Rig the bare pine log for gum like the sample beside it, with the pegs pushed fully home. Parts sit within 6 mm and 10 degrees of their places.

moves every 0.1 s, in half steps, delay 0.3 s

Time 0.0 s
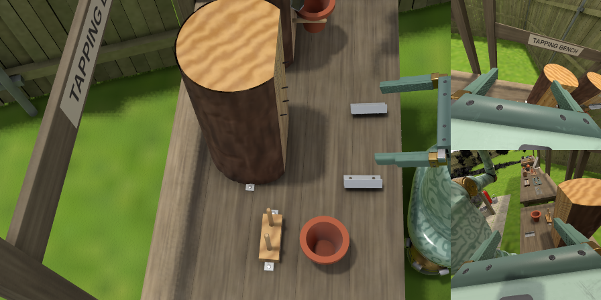C561 R546714480489537408401495510110e607739543 L531683347406530519519497598110e596726298

hold
L492504503503502494500
L477510507508504487500
L456522515517510478500
L435532522526514467500
L417546522536512456500
R502498500 L407558516544506451500
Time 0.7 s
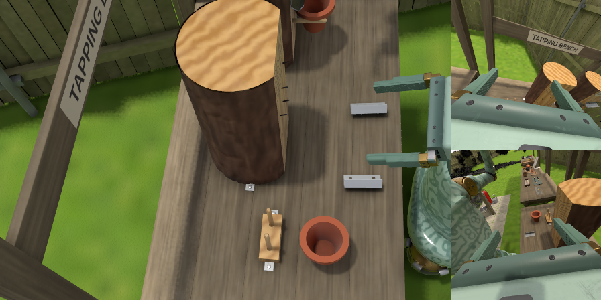C561 R546714480489537408401495510110e607739543 L527685348409535523521492597110e596725298

L404566506550500452500
L406572496556492455500
L413576487559484461500
L418580478559478465500
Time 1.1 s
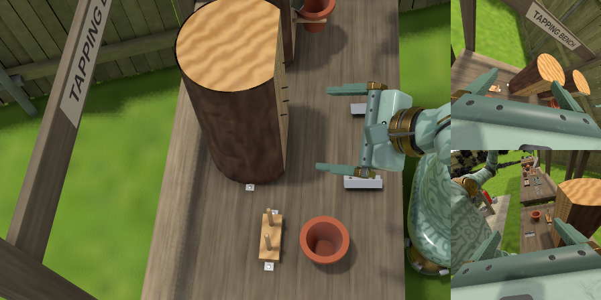C561 R546714480489537408401495510110e607739543 L509696352426553541520458589110e594716298

L429586475560474469500
L437592474562470474500
L451602476564468476500
L464608479563466480500
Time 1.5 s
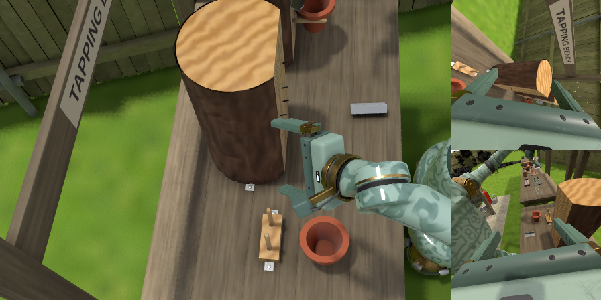C561 R546714480489537408401495510110e607739543 L491712349435551556494423564110e592710299

L481612488561464482500
L497612494559466481500
L510612499559464481460e525550493
L520614503557460479460e531572496
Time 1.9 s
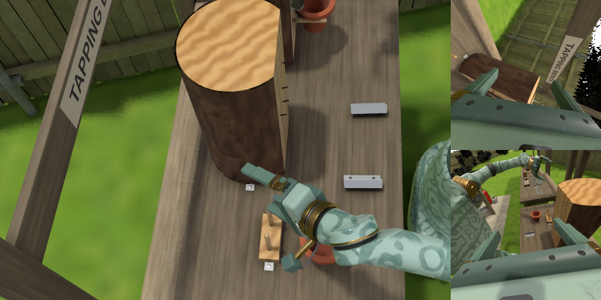C561 R546714480489537408401495510110e607739543 L481734344429535560469407519110e591715299

L529612508556458475460
L534608514554458475473
L536602517550458472500
L538600519550458470500
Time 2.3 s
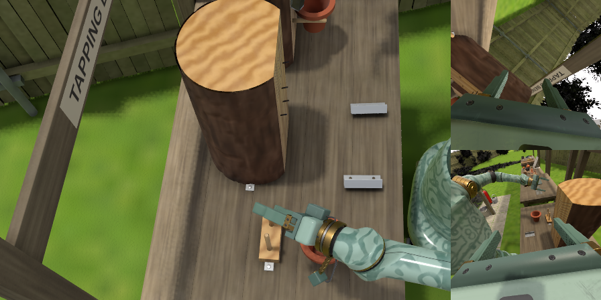C561 R546714480489537408401495510110e607739543 L483759344417523551458415469061e596727298

L532592518546456468500
R500500500 L526594519545454463500
L517592522541454461500
L509594527538456458500
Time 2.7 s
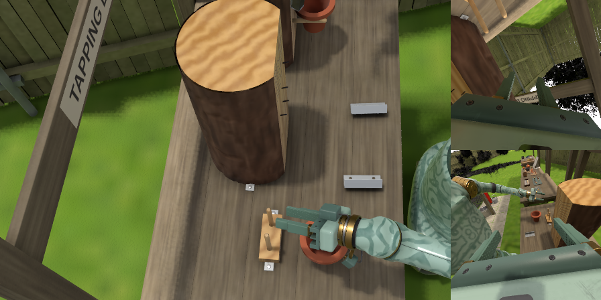C561 R546714480489537408401495510110e607739543 L491781348409525532459444428044e605748301

L498594532534456456500e466562558
L487592537530454453500e450562574
L482582544524456453500
L480564550516460456500
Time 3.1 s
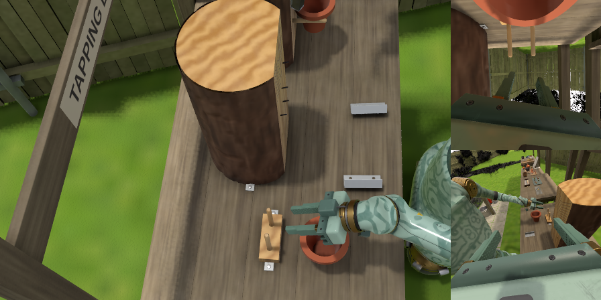C561 R546714480489537408401495510110e607739543 L494801353411545512477479405044e606764310

L480544548509470463500
L485526536505480474500
L493512521502488484500
hold
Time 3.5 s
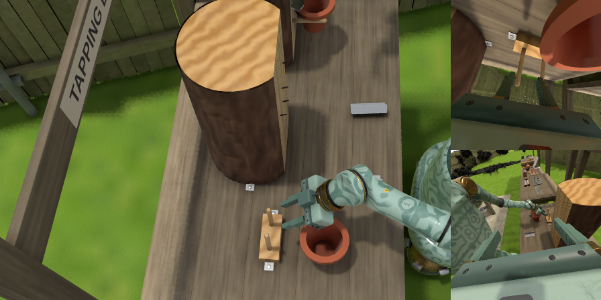C561 R546714480489537408401495510110e607739543 L490818363429570496505499400044e594776328

hold
hold
hold
hold
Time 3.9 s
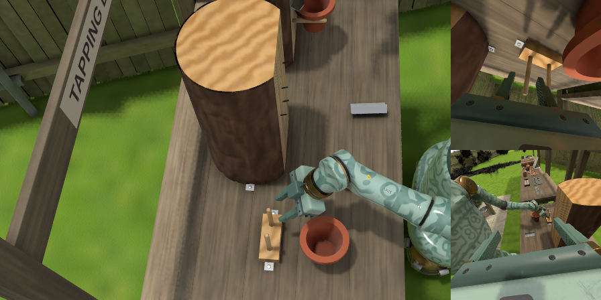C561 R546714480489537408401495510110e607739543 L488820367437577492512500401044e587779339

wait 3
L494508497500498500500
L489518495
L481528492500498500500
L475534491
L473538493500498500500
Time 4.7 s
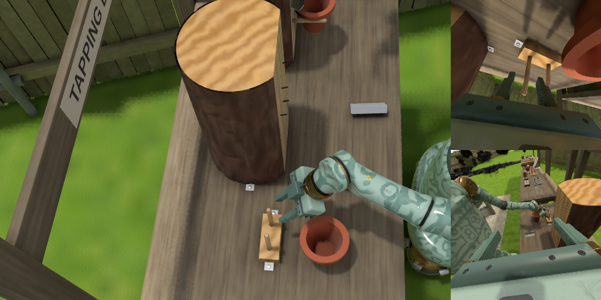C561 R546714480489537408401495510110e607739543 L488821367437577492513500401044e587779339

L472534494
L478526497
L488514498
L496506499
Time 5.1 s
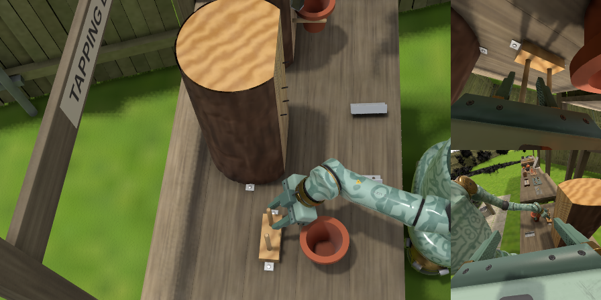C561 R546714480489537408401495510110e607739543 L483828365437577491514500401044e584779342

hold
hold
L500498500500500500460
L500500498500500500460
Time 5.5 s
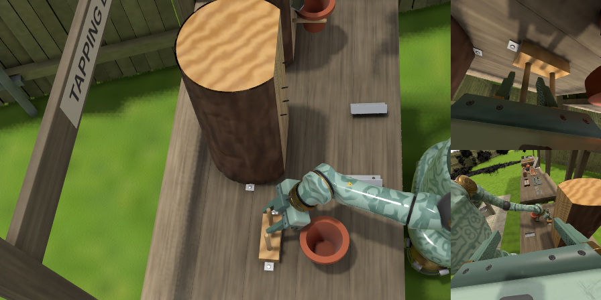C561 R546714480489537408401495510110e607739543 L480832364437577491514500401044e581778345

L500500500500500500474
hold
hold
hold
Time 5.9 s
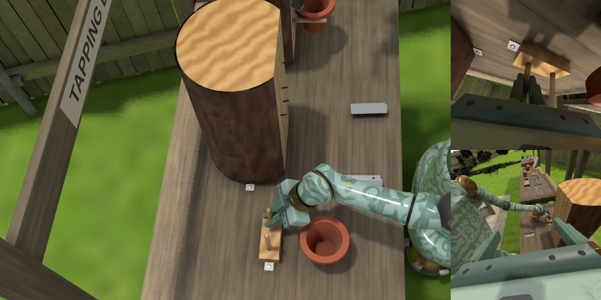C561 R546714480489537408401495510110e607739543 L480832364437577491514500401011e581778345

L500488498
L500472498
L500452500
L502440502498504500500
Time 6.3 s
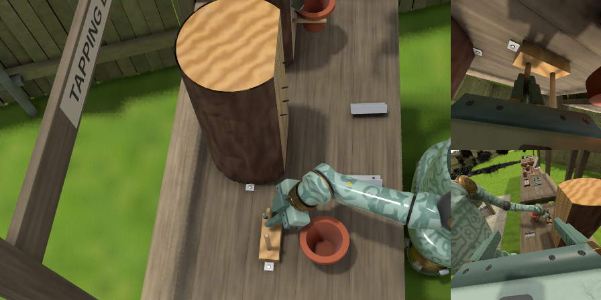C561 R546714480489537408401495510110e607739543 L480832365437577491514500401011e581778345

L505452507490518499500
L510468515478534499500
L520478531469548502500
L529480542464556501500
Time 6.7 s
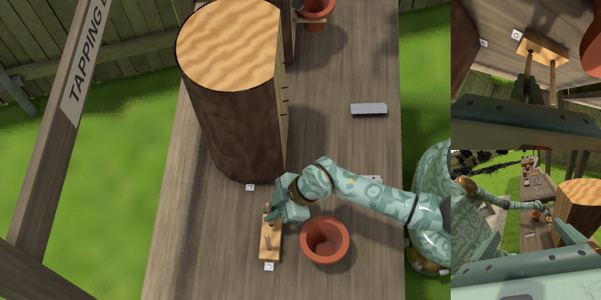C561 R546714480489537408401495510110e607739543 L480822365437577492511498401011e581777342

L536484553461560503500e500482468
L539486557461560503500
L539488559461558505500
L540488564461558505500
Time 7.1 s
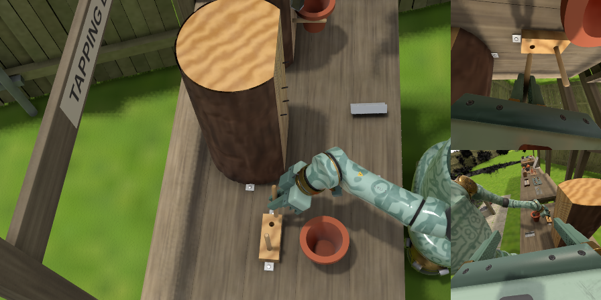C561 R546714480489537408401495510110e607739543 L484817372435576497476475406011e582775337

L542490566461558507500
L544490568459558509500
L542492566458558511500
L540492566460556511500
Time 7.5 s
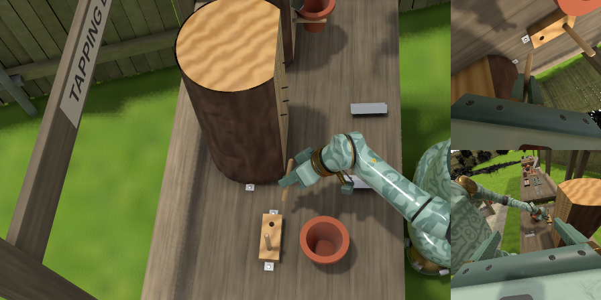C561 R546714480489537408401495510110e607739543 L492815385432573504442450436011e581772332

L540492566460556511500
L540492568458556513500
L540494568458554515500
L538494567458554517500
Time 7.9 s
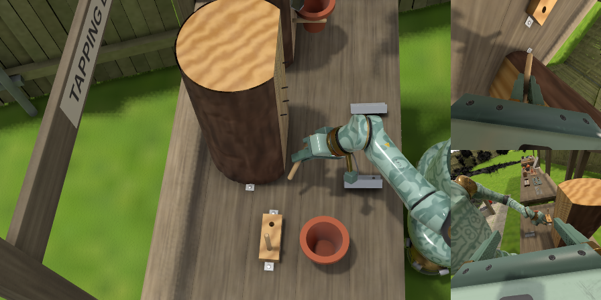C561 R546714480489537408401495510110e607739543 L501813400430571511429432483011e579770333

L538494567458554517500
L536494565457554519500
L532494565457552521500
L526494562459552521500
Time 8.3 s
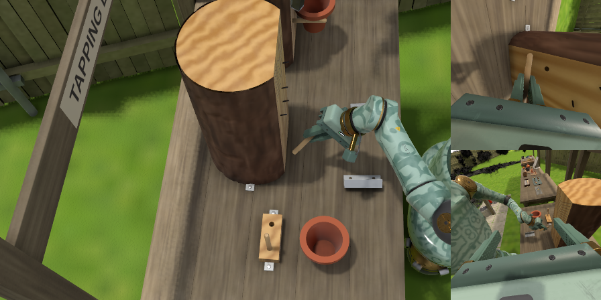C561 R546714480489537408401495510110e607739543 L509812414428567518440427534011e576770336

L521496559457552521500
L515498554457550523500e468482530
L507498543461544521500
L496496532467538520500
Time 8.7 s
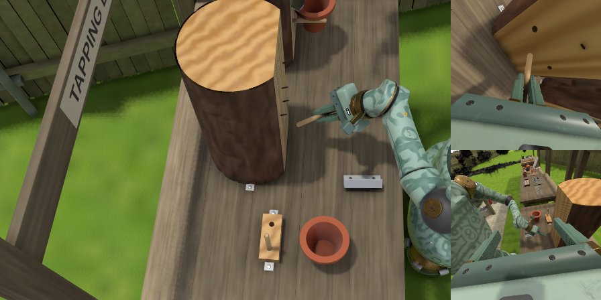C561 R546714480489537408401495510110e607739543 L515811428427564525472439574011e571770343

L493498521476530515500
L494498513483518510500
L497498506491508505500
hold
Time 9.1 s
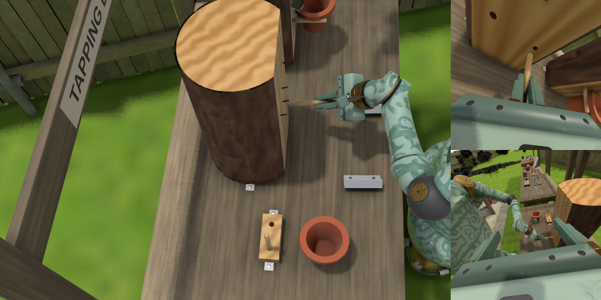C561 R546714480489537408401495510110e607739543 L516810437426560531506460592011e565766348

hold
hold
hold
L500498500
hold
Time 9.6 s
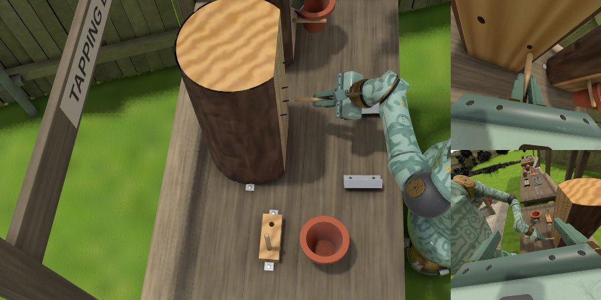C561 R546714480489537408401495510110e607739543 L515810438427560532513466593011e563764349

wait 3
L496500499
L492502499
L490502499
L488502498
L488500498
L490500501
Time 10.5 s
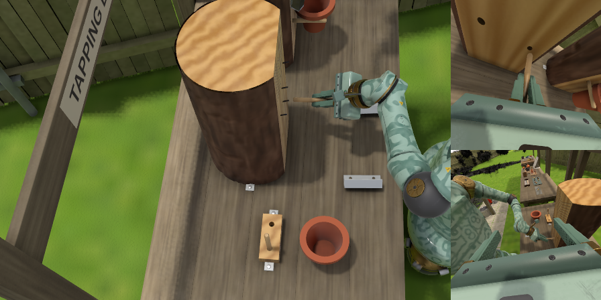C561 R546714480489537408401495510110e607739543 L514811438427560532512466593011e563764350

L490500501
L490500501
L490500501
L490500501
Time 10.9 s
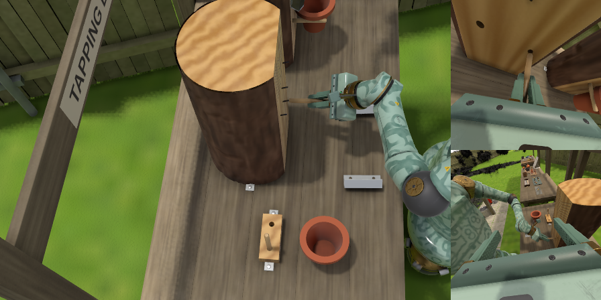C561 R546714480489537408401495510110e607739543 L512811438427560532512466593011e562763350

L490498501
L490498501
L490498503
L488498502
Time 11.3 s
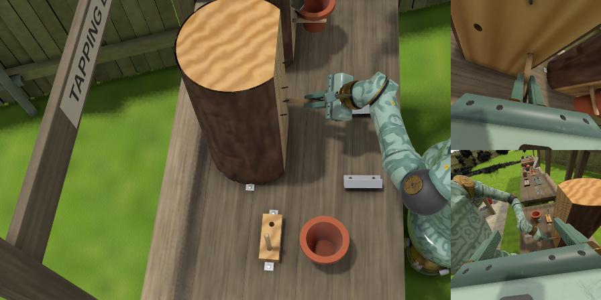C561 R546714480489537408401495510110e607739543 L509811438427560532512466593011e562763351

L488498500
L490498501
L490498501
L490498501
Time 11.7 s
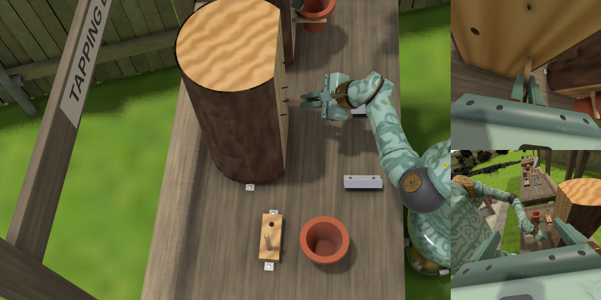C561 R546714480489537408401495510110e607739543 L507811438427560532512466593011e561762352

L490498501
L490498503
L488498502
L488498500
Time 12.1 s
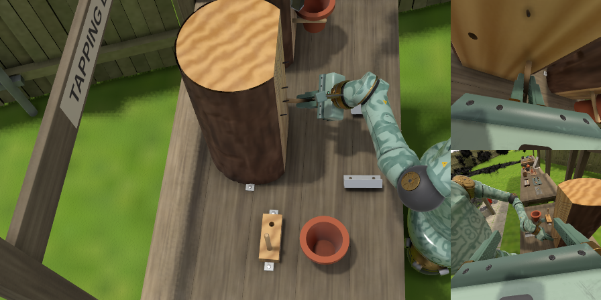C561 R546714480489537408401495510110e607739543 L504811438427560532512466593011e560762352

L490498501
L490498501
L490498501
L486498500
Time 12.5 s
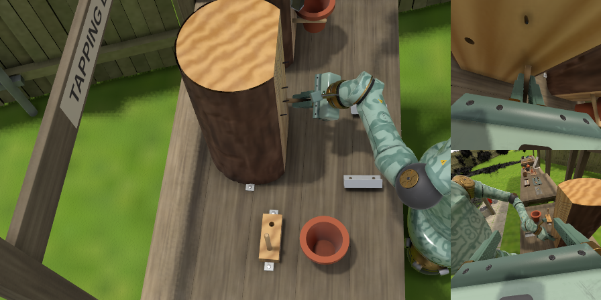C561 R546714480489537408401495510110e607739543 L502811439427560532512466593011e560761353

L482498502
L498500500500500500500
hold
hold
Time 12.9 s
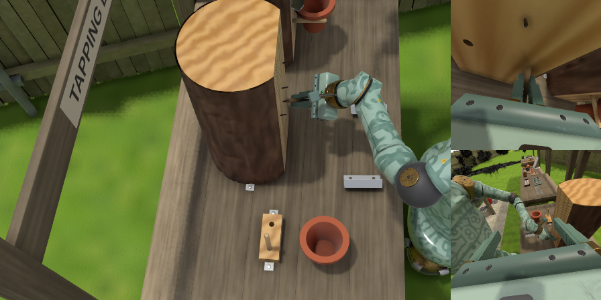C561 R547714480489537408401495510110e607739543 L501811439427560532512466593011e559761354

hold
hold
hold
L500500500
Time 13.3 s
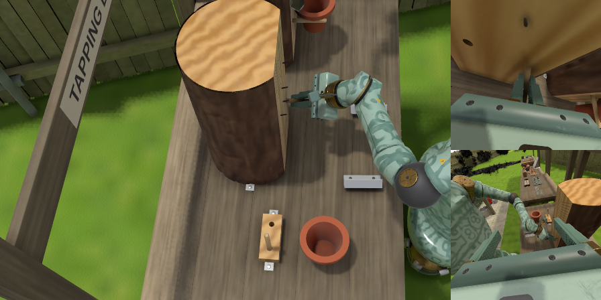C561 R546714480489537408401495510110e607739543 L501811439427560532512466593011e559761354

hold
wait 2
L500500500500500500523
hold
L498498500
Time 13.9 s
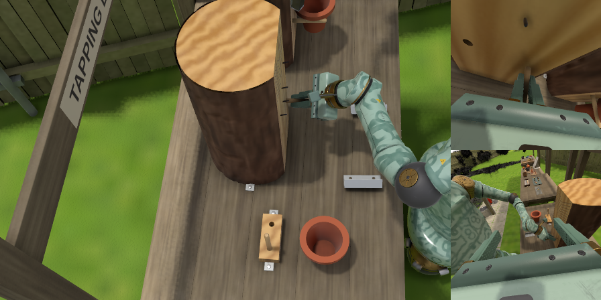C561 R546714480489537408401495510110e607739543 L501811439427560532512466593011e559761354

hold
hold
L502500498
hold
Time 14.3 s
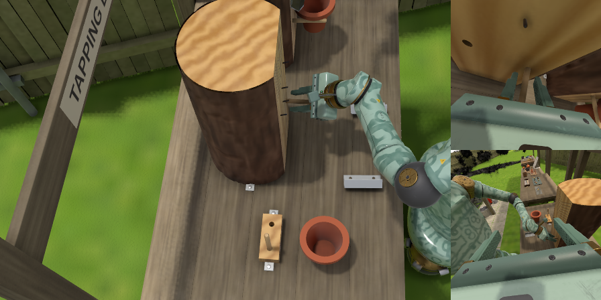C561 R546714480489537408401495510110e607739543 L501811439427560532512466593034e559761354

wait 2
L511490495
L523480491
L540468483
L551460478498502500500
L554466485486514498500
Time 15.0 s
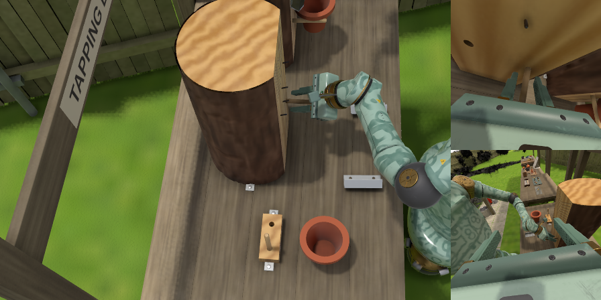C561 R546714480489537408401495510110e607739543 L501811439427560532512466593034e559761353

L553480497474530495500
L560494508467542492500
L567502515463552491500
L572510521463558491500
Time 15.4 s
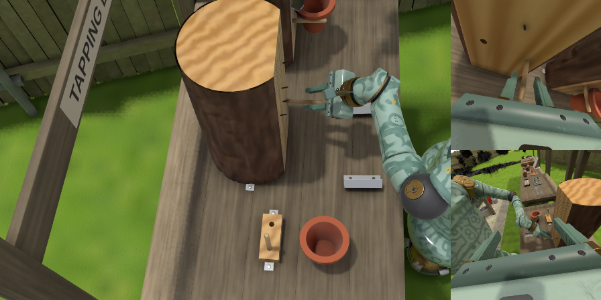C561 R546714480489537408401495510110e607739543 L511804435429562533516469594034e560759346

L575514526465560492500
L577518530469560492500
L578518534473562493500
L580520534477564491500
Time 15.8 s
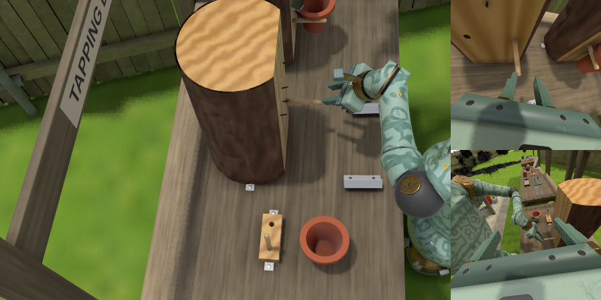C561 R546714480489537408401495510110e607739543 L525804438445575538548491587034e556752346

L584520537479566491500
L586522537483566494500
L588522537487564492500
L586520535491558493500
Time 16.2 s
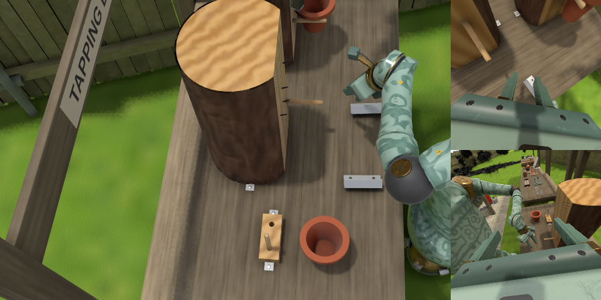C561 R546714480489537408401495510110e607739543 L541808445468586541582503558034e552747352

L581516532495550495500
L565512526499538496500
L542508515501522496500
L521504507500510498500
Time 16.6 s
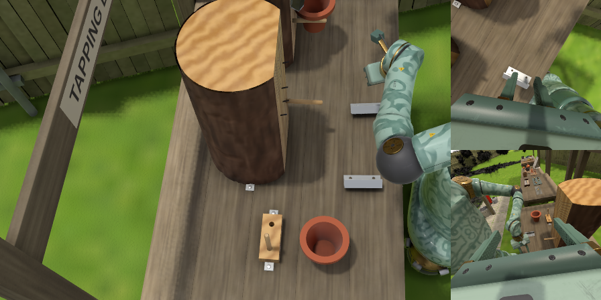C561 R546714480489537408401495510110e607739543 L560813453492591541599502515034e549746362

hold
hold
hold
B502503500
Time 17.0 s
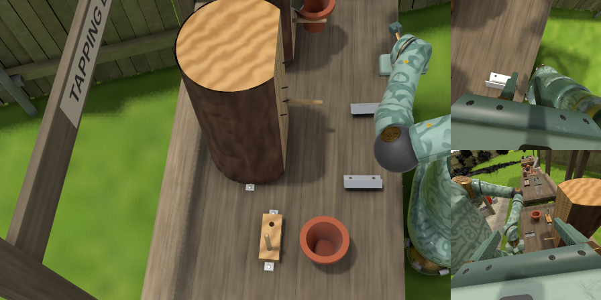C561 R546714480489537408401495510110e607739543 L570815457502591541600500495034e549747367

B506512499
B512523499
B517532499
B520536499
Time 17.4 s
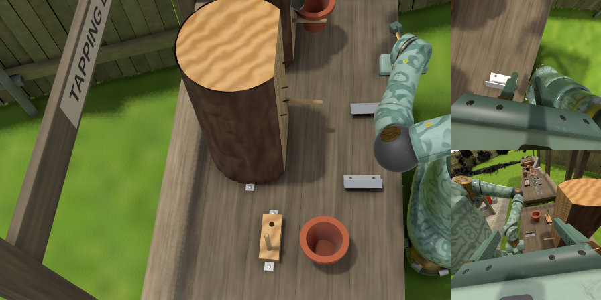C561 R546714480489537408401495510110e606739543 L569815457502591540600500495034e549747367

B519536498
B516529498
B510519499
hold
